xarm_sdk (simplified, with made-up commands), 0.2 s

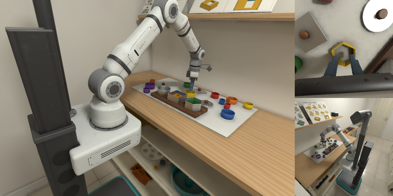R 664 7 61, 0 0 -100, -81 -58 0, 30. Base. Camera -187 -531 433, 59 68 -43, 77 -64 4
arm.set_servo_cartesian([664.1, 7.1, 60.9, 180.0, 0.0, -54.4])
arm.set_gripper_position(235)
base.move(0.0, 0.0, 0.0)

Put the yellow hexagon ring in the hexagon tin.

arm.set_servo_cartesian([663.9, 6.8, 55.6, 180.0, 0.0, -54.3])
